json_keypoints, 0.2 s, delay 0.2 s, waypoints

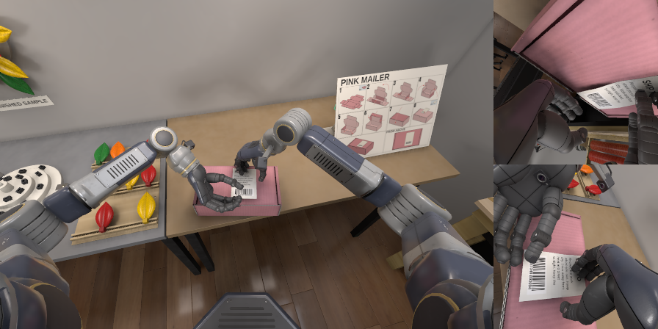R 487 -14 894, -10 -8 -99, 51 85 -12, 50, tips 15 14 124, 21 81 125, 4 78 125, -12 80 122, -28 82 109. L 404 26 923, -13 -99 -9, 52 -15 84, 21, tips 15 -29 124, 21 -65 125, 4 -65 125, -13 -66 122, -28 -67 109. Base. Head 0 52. Camera 106 0 1433, 61 0 -79, 0 -100 0
{"right": {"points": [499.1, -4.7, 1012.7, 469.2, -44.4, 898.0, 504.6, 15.4, 889.4], "thumb": [15.2, 14.1, 124.0], "index": [21.4, 80.5, 125.5], "middle": [3.7, 77.8, 124.8], "ring": [-12.2, 79.7, 121.6], "little": [-27.6, 81.6, 109.0]}, "left": {"points": [419.3, 144.0, 934.4, 414.3, 22.5, 940.3, 393.0, 28.6, 905.9], "thumb": [15.1, -29.0, 123.9], "index": [20.9, -65.0, 125.4], "middle": [4.0, -64.8, 125.3], "ring": [-12.6, -65.6, 122.0], "little": [-28.0, -67.0, 109.2]}, "base": [0.0, 0.0, 0.000], "head": [0.001, 0.909]}

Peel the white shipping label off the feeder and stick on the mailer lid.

{"right": {"points": [501.0, -4.3, 1005.3, 467.2, -48.9, 892.2, 506.5, 17.4, 881.2], "thumb": [14.8, 13.9, 123.9], "index": [21.7, 81.8, 126.3], "middle": [3.9, 91.2, 127.8], "ring": [-12.3, 79.5, 121.6], "little": [-27.7, 81.6, 108.9]}, "left": {"points": [358.9, 142.9, 929.5, 369.7, 21.6, 932.3, 351.8, 26.3, 895.2], "thumb": [15.1, -28.8, 123.9], "index": [21.0, -65.4, 125.4], "middle": [3.1, -65.2, 125.2], "ring": [-12.6, -65.6, 121.9], "little": [-27.9, -67.4, 109.2]}, "base": [-0.8, 0.1, 0.001]}
